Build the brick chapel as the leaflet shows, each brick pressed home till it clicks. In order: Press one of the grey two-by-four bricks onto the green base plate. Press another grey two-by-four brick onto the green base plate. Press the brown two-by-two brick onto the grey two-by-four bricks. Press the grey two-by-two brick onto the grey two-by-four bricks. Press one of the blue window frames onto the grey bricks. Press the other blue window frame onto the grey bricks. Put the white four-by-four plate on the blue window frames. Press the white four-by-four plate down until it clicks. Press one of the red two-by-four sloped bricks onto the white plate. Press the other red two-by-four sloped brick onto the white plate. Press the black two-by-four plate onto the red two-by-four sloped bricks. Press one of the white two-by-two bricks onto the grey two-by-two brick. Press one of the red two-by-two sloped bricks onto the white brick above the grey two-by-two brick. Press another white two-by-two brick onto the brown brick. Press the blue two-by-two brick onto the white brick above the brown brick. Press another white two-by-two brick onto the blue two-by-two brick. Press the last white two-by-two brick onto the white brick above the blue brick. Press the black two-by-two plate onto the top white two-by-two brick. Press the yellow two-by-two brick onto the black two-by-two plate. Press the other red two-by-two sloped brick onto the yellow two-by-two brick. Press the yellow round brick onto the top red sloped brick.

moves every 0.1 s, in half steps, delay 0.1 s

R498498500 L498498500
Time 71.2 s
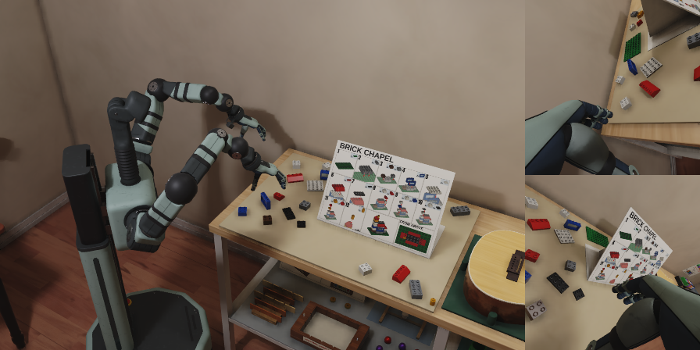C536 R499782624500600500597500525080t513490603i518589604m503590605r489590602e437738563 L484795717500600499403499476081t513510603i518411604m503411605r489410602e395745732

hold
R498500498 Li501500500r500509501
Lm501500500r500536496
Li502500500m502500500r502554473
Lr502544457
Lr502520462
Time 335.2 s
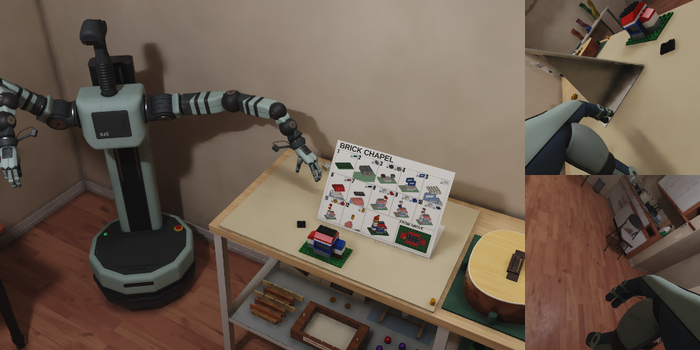C536 R284781637500600500519500402045t513510604i520568606m505569606r492534555e242730719 L538819689505600496426506567081t512511603i520411604m505410605r492466556e465770750

hold
R498500502
hold
hold
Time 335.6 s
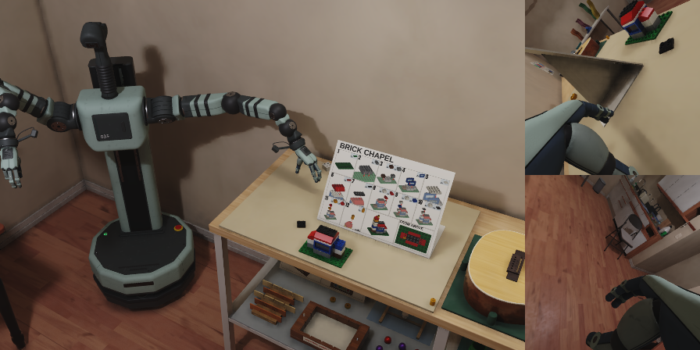C536 R284781637500600500519500402045t513510604i520568606m505569606r492534555e242730719 L537819689505600495426507567081t512511603i520411604m505410605r492466556e465770750

B500504501
B498515503
B496529506
L507506505 B495540509
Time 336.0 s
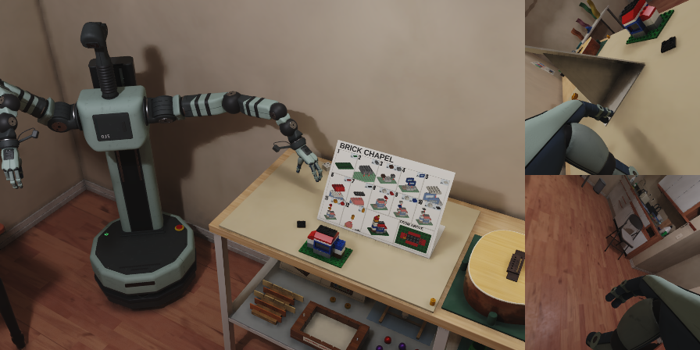C536 R288782638500600500520500402045t513510604i520568606m505569606r492534555e248730719 L541818691506600496426507566081t512511603i520411604m505410605r492466556e471770753

B494545510
B495542509
B496533507
B498519505
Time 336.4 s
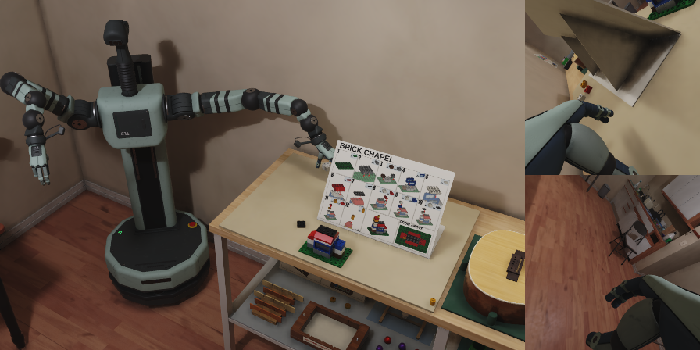C536 R313781641499600500523500403045t513510604i520568606m505569606r492534555e268730721 L564820702504600496423506564081t512511603i520411604m505410605r492466556e489770761

hold
hold
hold
hold
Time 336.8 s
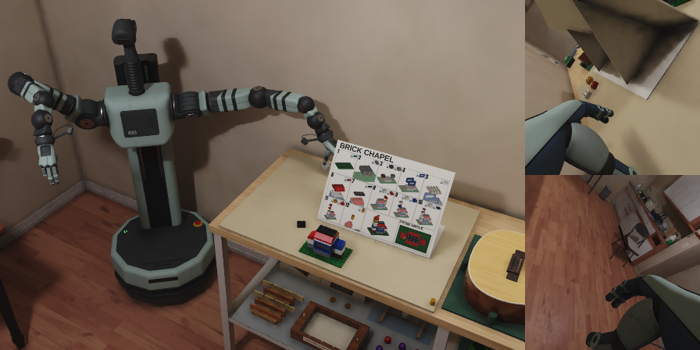C536 R314782641500600500523500403045t513510604i520568606m505569606r492534555e269731721 L565818703505600496423507564081t512511603i520411604m505410605r492466556e491770762

hold
hold
hold
hold
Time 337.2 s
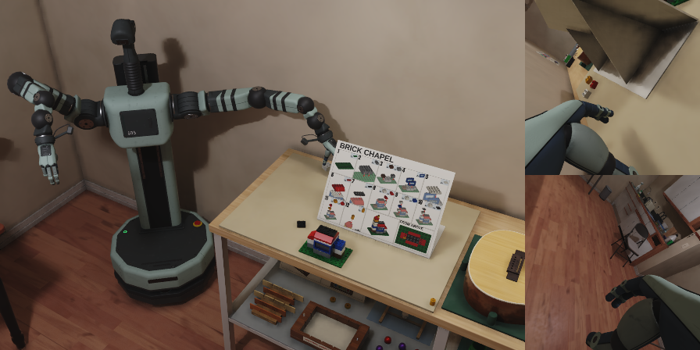C536 R315781642500600500523500403045t513510604i520568606m505569606r492534555e269730721 L566820704505600496423506564081t512511603i520411604m505410605r492466556e491770762

hold
hold
B501502500
B506508500
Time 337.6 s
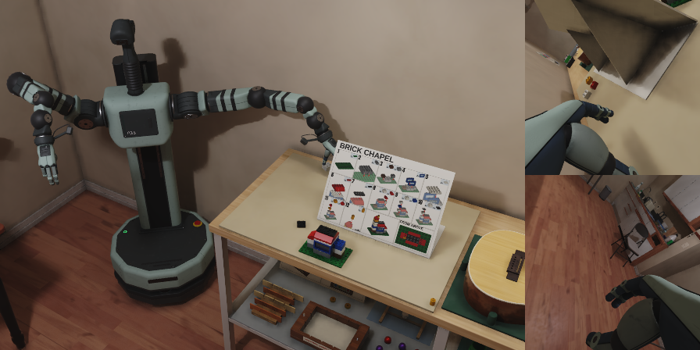C536 R315781641500600500523500403045t513510604i520568606m505569606r492534555e269730721 L566819704505600496423507564081t512511603i520411604m505410605r492466556e491770762

B514516499
B522525499
B529534499
B534541498
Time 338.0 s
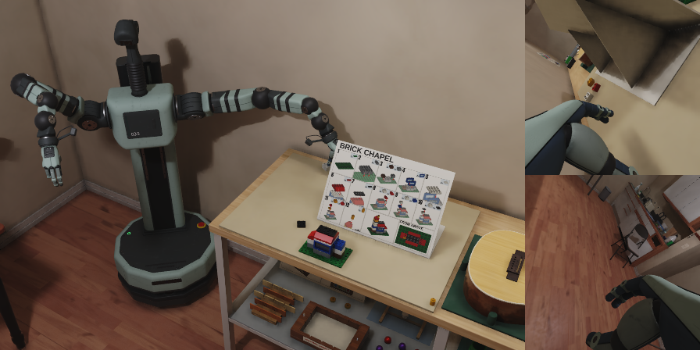C536 R323781636500600500523500403045t513510604i520568606m505569606r492534555e281730714 L574818698505600496423507564081t512511603i520411604m505410605r492466556e502770754

B538545497
B540548498
B541549498
B540548498
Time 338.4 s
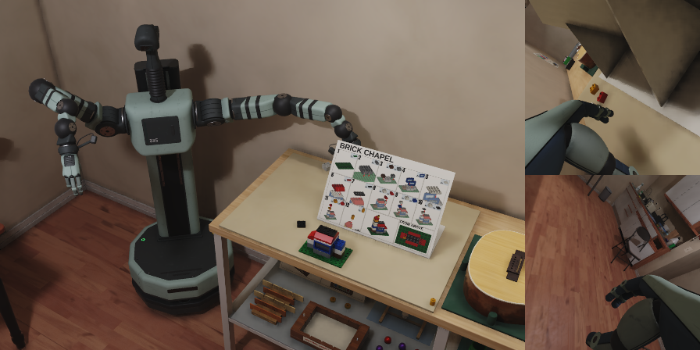C536 R346781622500600500522500403045t513510604i520568606m505569606r492534555e304730700 L597819682505600496424507564081t512511603i520411604m505410605r492466556e526770739

B537545498
B534541498
B530535498
B524528499
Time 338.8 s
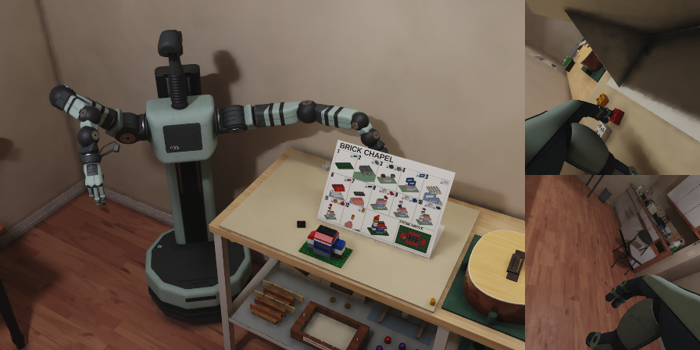C536 R366781609500600500522500402045t513510604i520568606m505569606r492534555e323730688 L618819667505600496424507565081t512511603i520411604m505410605r492466556e546770725

B516519499
B509510499
hold
hold
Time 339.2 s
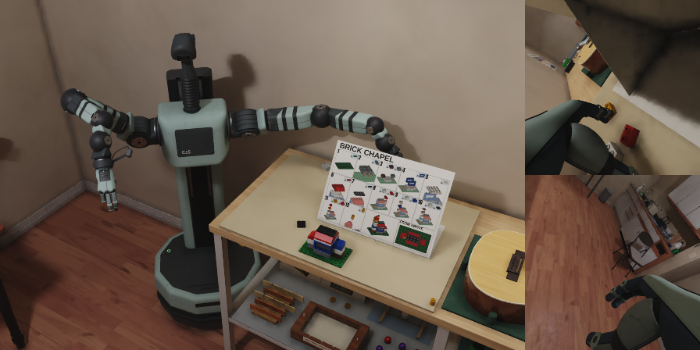C536 R374781604500600500521500402045t513510604i520568606m505569606r492534555e329730685 L626819661505600496424506565081t512511603i520411604m505410605r492466556e552770721

hold
hold
hold
hold
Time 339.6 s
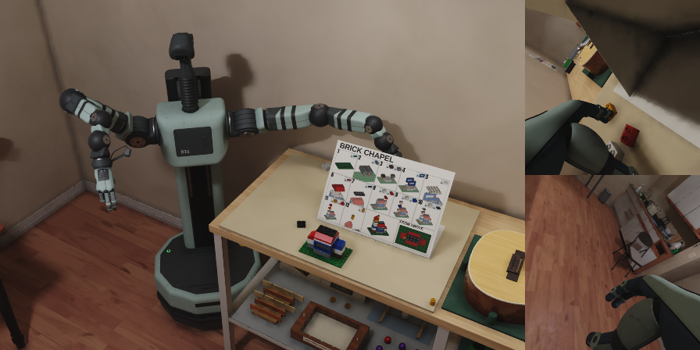C536 R373781604500600500521500402045t513510604i520568606m505569606r492534555e329730684 L625819662505600496424507565081t512511603i520411604m505410605r492466556e551770721

hold
hold
hold
hold
